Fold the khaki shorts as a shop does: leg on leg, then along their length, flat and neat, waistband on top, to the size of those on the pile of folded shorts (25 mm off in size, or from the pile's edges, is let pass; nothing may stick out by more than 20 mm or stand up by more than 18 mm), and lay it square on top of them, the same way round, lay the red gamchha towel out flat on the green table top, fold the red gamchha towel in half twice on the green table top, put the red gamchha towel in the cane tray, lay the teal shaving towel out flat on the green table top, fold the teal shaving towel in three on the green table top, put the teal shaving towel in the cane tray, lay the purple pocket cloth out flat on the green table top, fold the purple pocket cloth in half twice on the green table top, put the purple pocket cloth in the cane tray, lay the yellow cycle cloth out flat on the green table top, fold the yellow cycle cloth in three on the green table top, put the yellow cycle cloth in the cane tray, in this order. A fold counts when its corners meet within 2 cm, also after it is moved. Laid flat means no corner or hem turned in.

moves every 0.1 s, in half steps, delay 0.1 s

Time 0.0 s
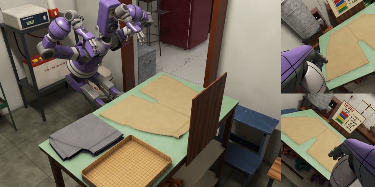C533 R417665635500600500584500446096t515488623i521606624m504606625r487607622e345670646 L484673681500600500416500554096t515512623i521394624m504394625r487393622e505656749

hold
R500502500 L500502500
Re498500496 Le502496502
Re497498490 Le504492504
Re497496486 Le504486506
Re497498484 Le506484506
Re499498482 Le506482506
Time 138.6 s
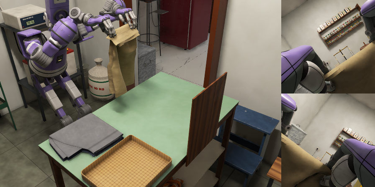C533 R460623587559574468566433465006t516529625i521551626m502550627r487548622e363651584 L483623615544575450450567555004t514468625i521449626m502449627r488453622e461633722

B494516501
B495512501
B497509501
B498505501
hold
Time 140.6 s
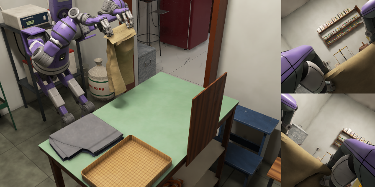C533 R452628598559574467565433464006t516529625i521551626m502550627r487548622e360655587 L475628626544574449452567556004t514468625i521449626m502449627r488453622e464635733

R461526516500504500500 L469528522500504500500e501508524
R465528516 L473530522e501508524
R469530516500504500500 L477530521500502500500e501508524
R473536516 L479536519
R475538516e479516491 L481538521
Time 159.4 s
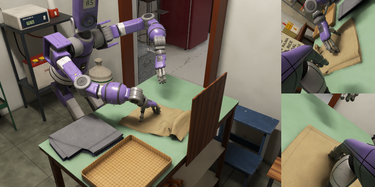C533 R504736559500600500573499568096t515489624i521604625m504605625r487605622e418685560 L526706616525597491520504598096t515511623i521400626m503396625r487395622e509649715

R487504513
R475504522
R465504526500502502500m500499500
R462504530
R462504530
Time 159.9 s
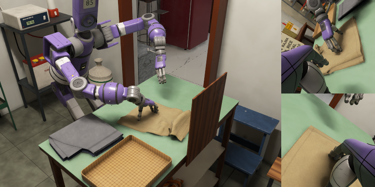C533 R499736563501600500574500567096t514489623i521604625m503605625r487605622e410687555 L526706616524597491520504598096t515511623i521400626m503396625r487395622e509649715

R462504532
R462504532t501500500m501499500
R464504530500500502500m502499500
R462504530i501499500e463500484
R462504532500502502500m502498500
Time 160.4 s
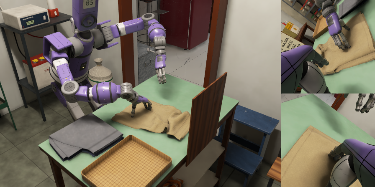C533 R490736571501600500574500567096t515489623i521604625m503605625r487605622e400689551 L526706616524597491520504598096t515511623i521400626m503396625r487395622e509649715

R462504532
R464504530t501501500
R462504530m501499501
R462504532t502501500
R462504532
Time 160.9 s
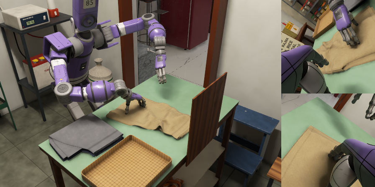C533 R481736578501600500575500566096t515490623i521604625m504604625r487605622e392690548 L526706616524597491520504598096t515511623i521400626m503396625r487395622e509649715

R462504532500500502500i500498500
R462504530500502502500i499497501
R462504530i499496501
R462504532t500501500i499495502
R462504532i500495502e476496495
